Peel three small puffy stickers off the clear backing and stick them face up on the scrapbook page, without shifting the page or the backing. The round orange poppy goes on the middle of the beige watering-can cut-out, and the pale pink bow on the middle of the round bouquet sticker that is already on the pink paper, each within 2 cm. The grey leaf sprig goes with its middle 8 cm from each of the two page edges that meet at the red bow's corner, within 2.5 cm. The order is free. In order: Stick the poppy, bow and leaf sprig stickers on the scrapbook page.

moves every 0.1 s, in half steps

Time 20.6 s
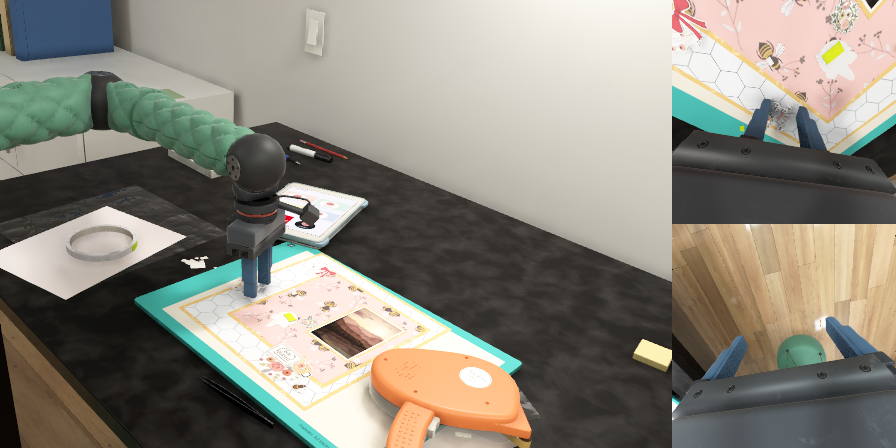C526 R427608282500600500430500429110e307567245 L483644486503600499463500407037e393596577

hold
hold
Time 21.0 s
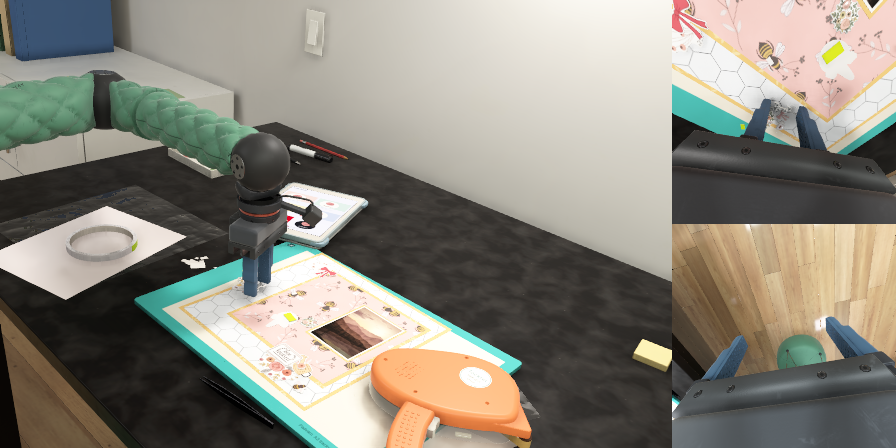C526 R427608283500600500430500429110e307567245 L483644486500600500463500407037e394596576

L509488505500502500500
L524484512500510500500e521502489
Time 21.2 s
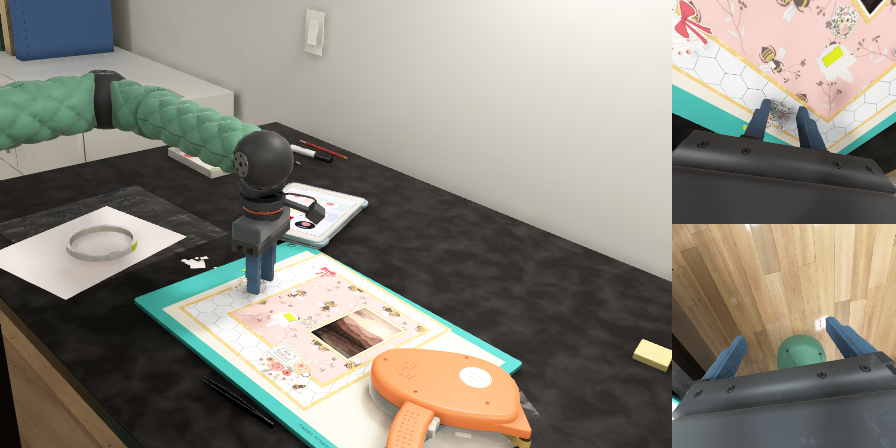C526 R427608282500600500430500429110e307567245 L484643487500600500462500408037e394595576

L539486516500520500500
L556488525500526500500
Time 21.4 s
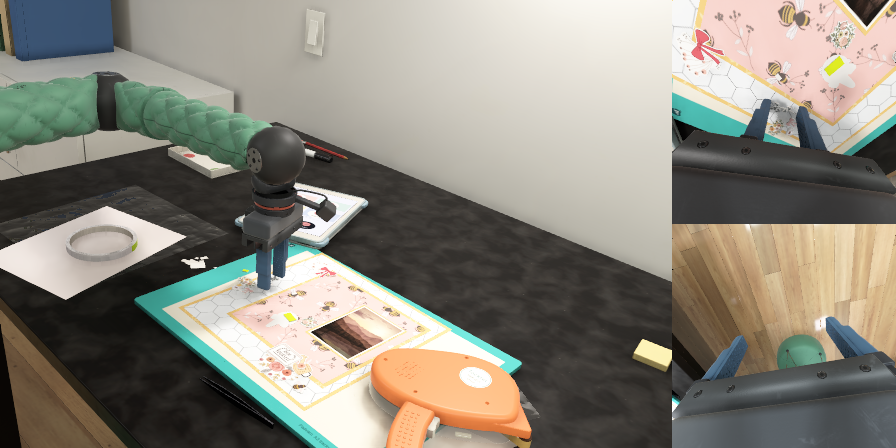C526 R427608282500600500430500429110e307567245 L489641489500600500454500411037e396596575

L566492529500526500500
L566498529500526500500e539492480
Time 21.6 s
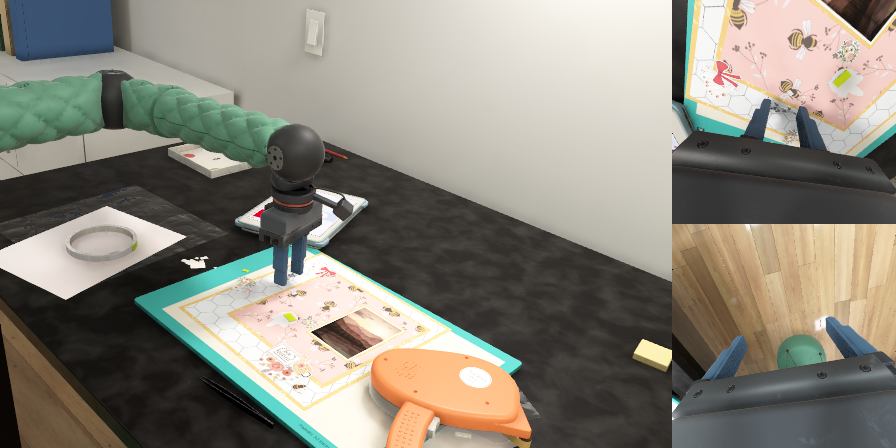C526 R427608283500600500430500429110e307567245 L497641492499600499445499416037e399594574

L563502528501528497500e536496481
L550506523501526497500e532494483
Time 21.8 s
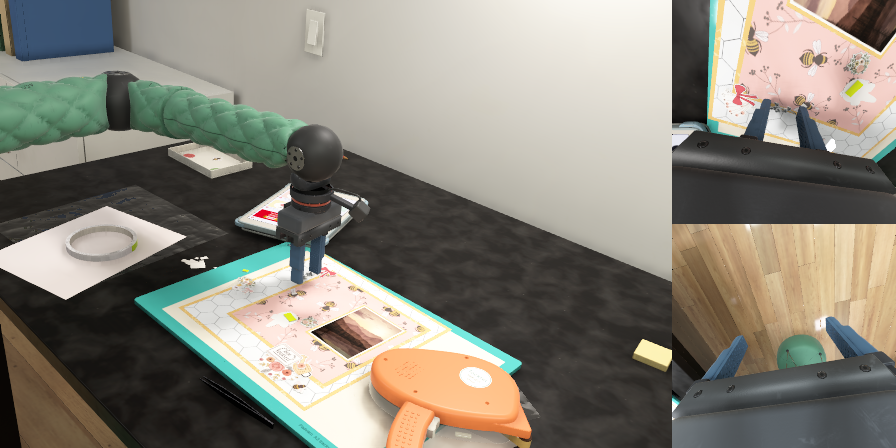C526 R427608282500600500430500429110e307567244 L502642495500600499439499421037e402594572

L537508517500526500500e530492483
L522508511500522500500
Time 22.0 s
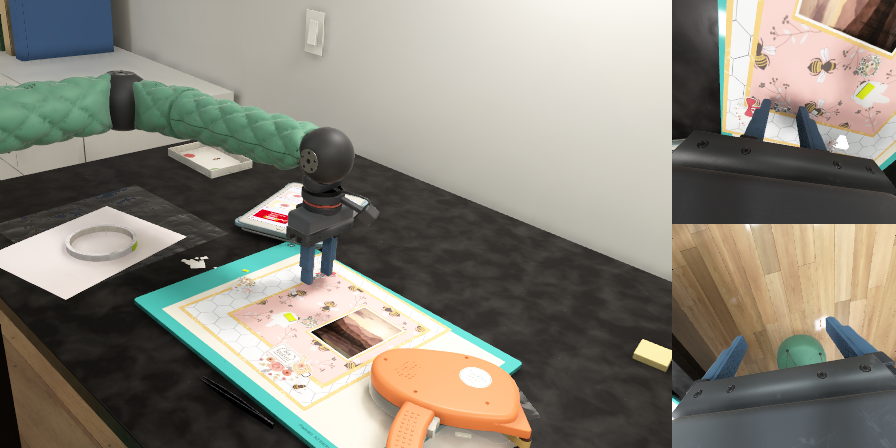C526 R427608282500600500430500429110e307567244 L506643497499600500432499427037e404594571

L508506503501514497500
L501504502
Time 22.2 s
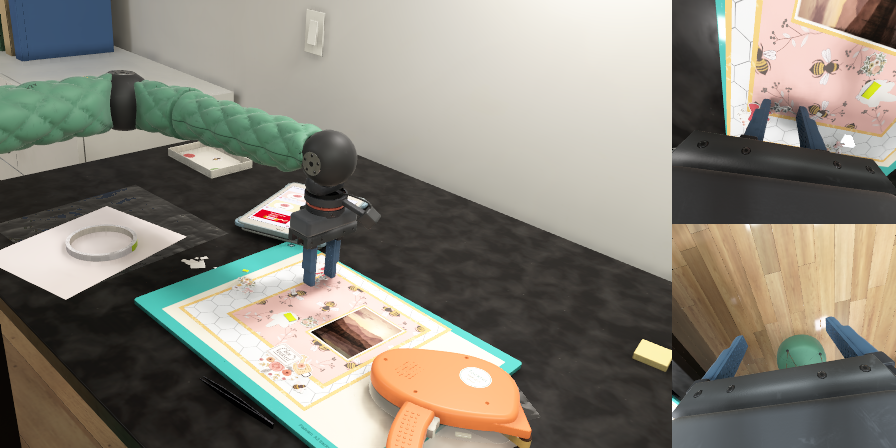C526 R427608282500600500430500429110e307567244 L508644497500600500427500431037e405593571

hold
L498496501500500500500
L497496499
hold
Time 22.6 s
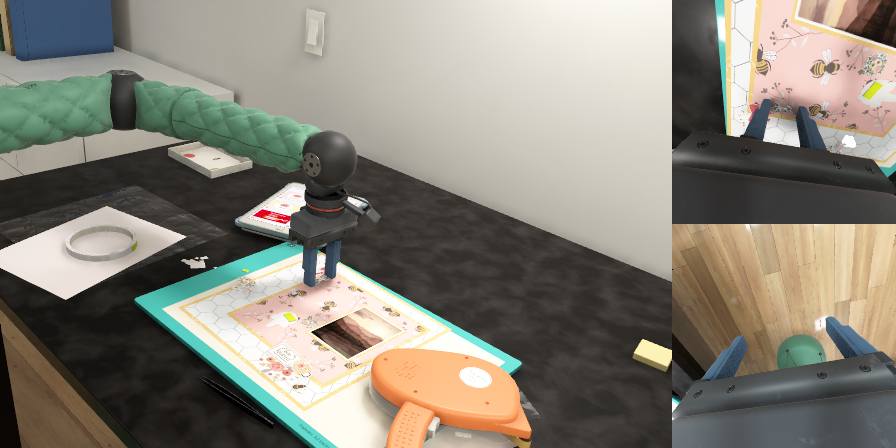C526 R427608282500600500430500429110e307567244 L508645497500600500427500431037e405593571

L497500499
L497502499
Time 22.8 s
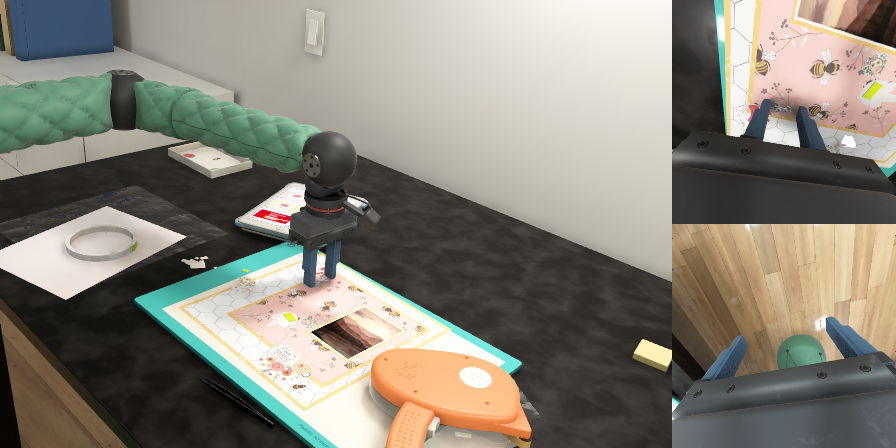C526 R427608282500600500430500429110e307567244 L508645497500600500427500431037e405593571

L498504501
L498502501
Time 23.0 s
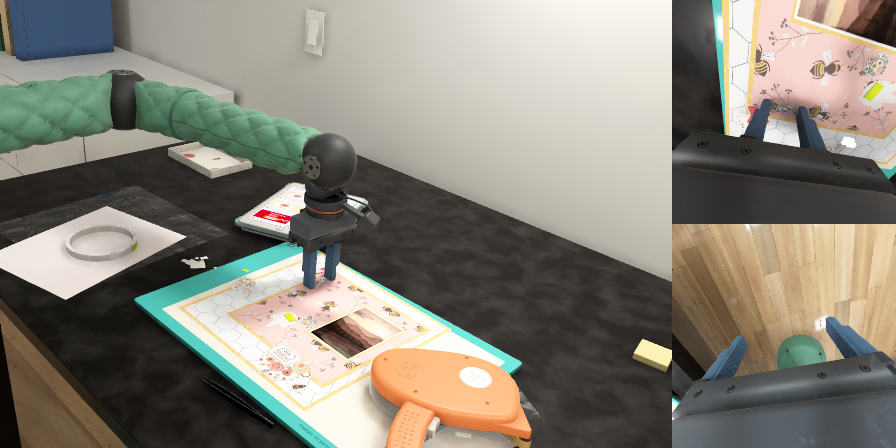C526 R427608282500600500430500429110e307567244 L508646497500600500427500431037e405593571

hold
L497496499500500500504
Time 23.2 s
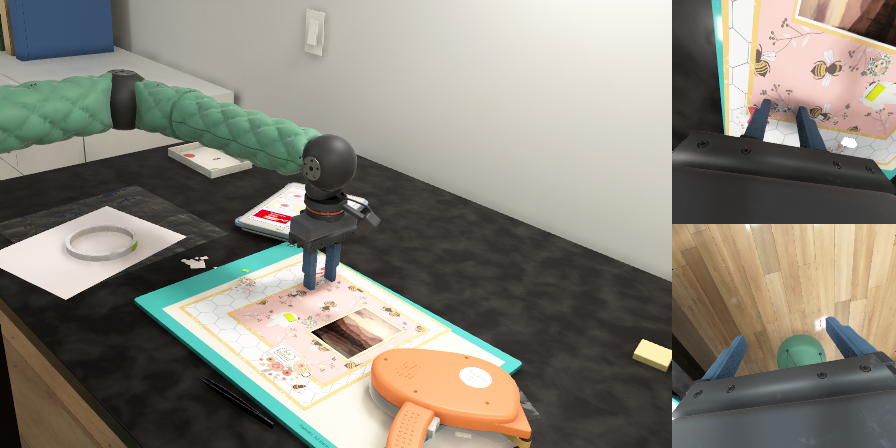C526 R427608282500600500430500429110e307567244 L508646497500600500427500431037e405593571

hold
hold
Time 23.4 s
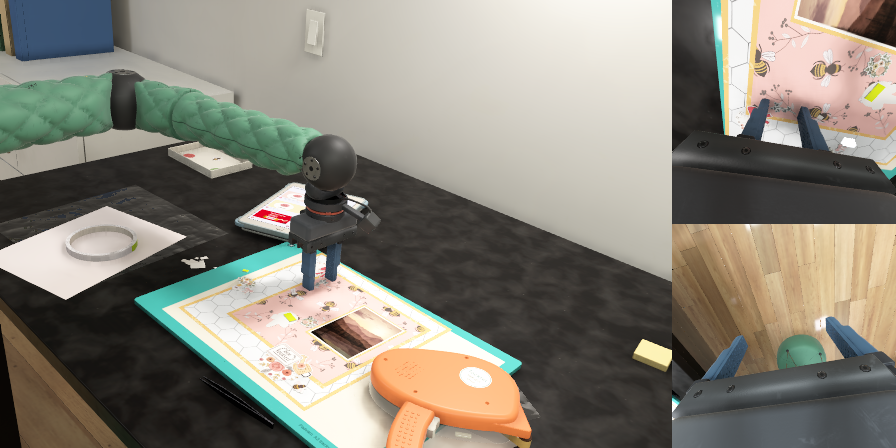C526 R427608282500600500430500429110e307567244 L508646497500600500427500431041e405593571

hold
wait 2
L498492501
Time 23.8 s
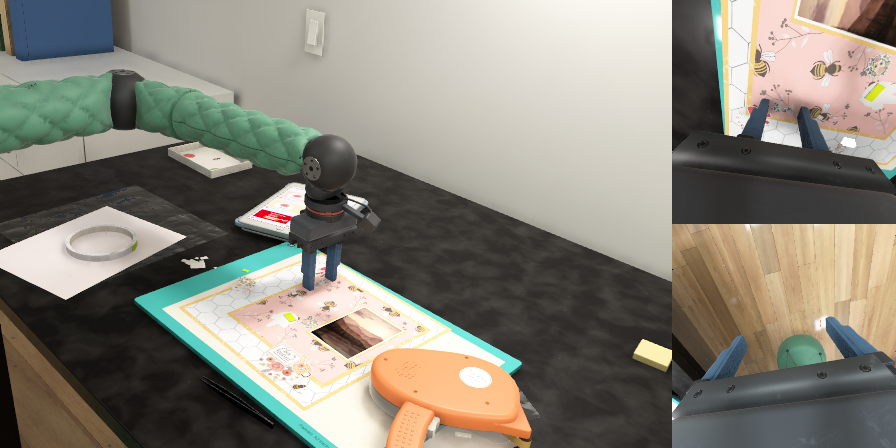C526 R427608282500600500430500429110e307567244 L508646497500600500427500431041e405593571

L498488501
L496488502
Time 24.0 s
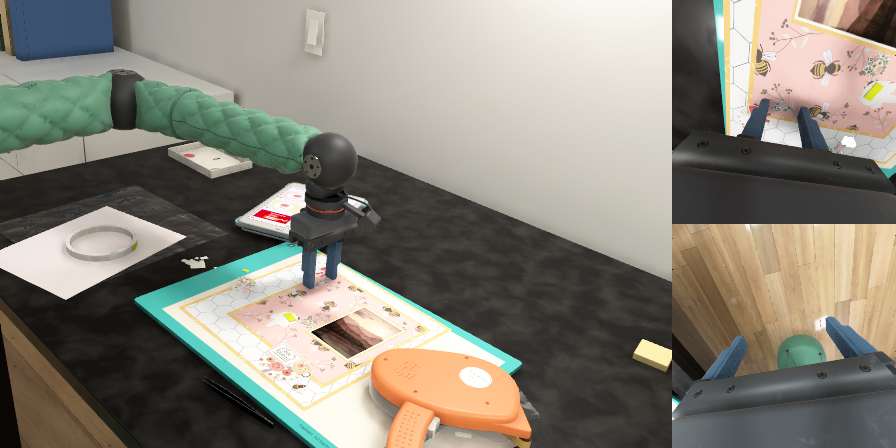C526 R427608282500600500430500429110e307567244 L508645497500600500427500431041e405593571

L494492502
hold
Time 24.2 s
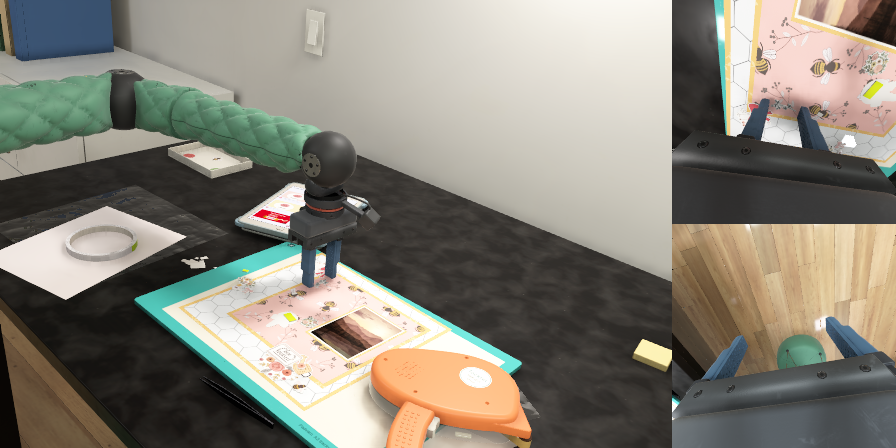C526 R427608282500600500430500429110e307567244 L508645497500600500427500431041e405593571

hold
L497496499500500500460
hold
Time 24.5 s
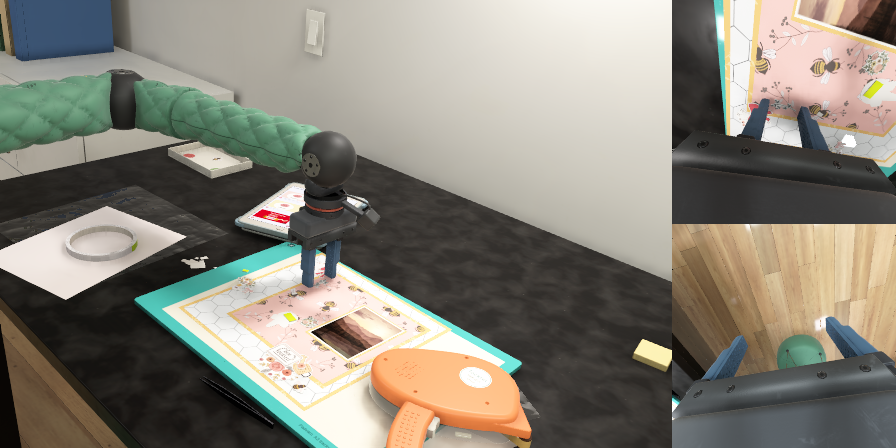C526 R427608282500600500430500429110e307567244 L508645497500600500427500431041e405593571

hold
hold
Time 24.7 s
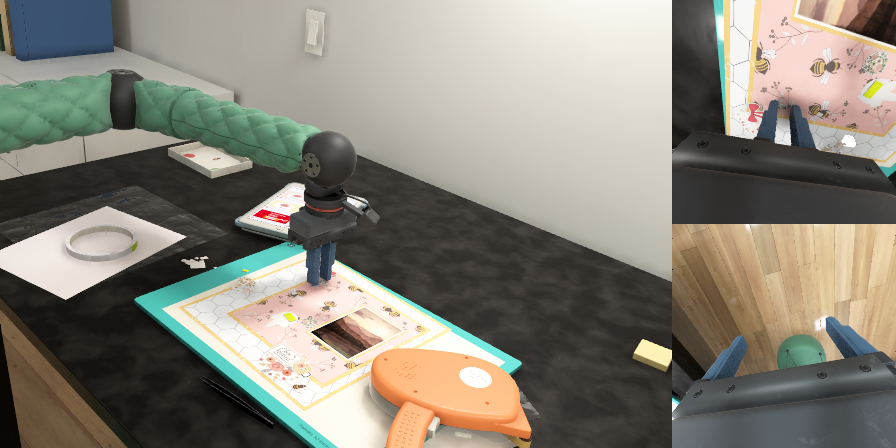C526 R427608282500600500430500429110e307567244 L508645497500600500427500431007e405593571

hold
hold
L498498501
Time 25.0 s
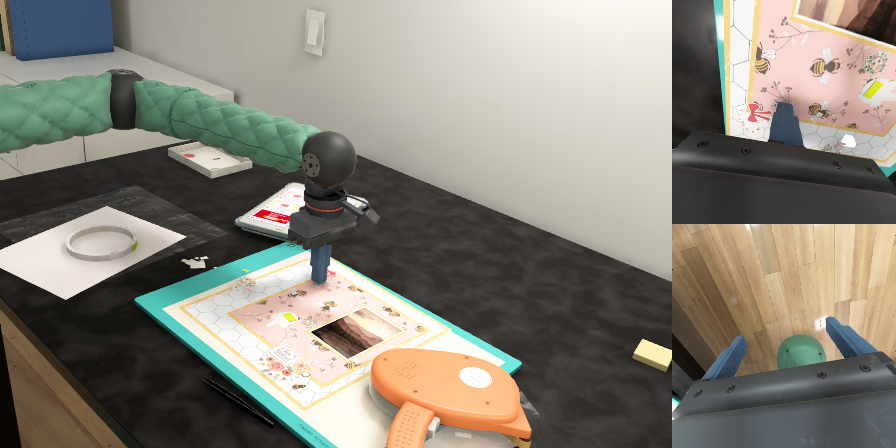C526 R427608282500600500430500429110e307567244 L507645497500600500427500431000e405593571

L498500501
L498502501
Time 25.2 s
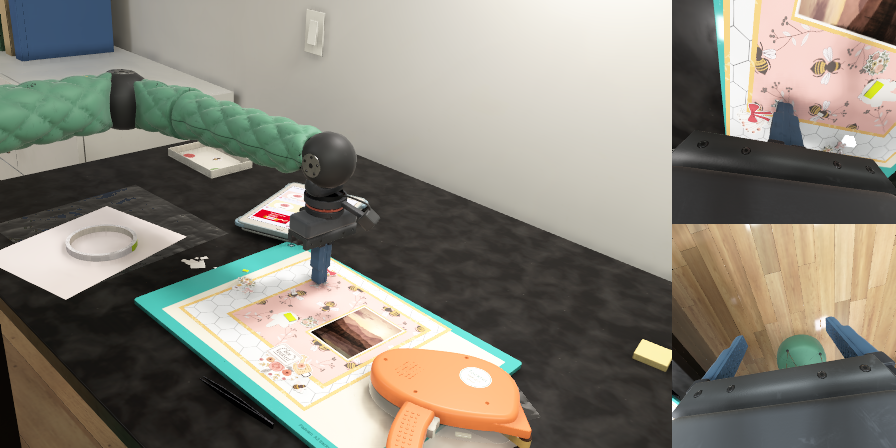C526 R427608282500600500430500429110e307567244 L508645497500600500427500431000e405593571

L497502499
L497502499
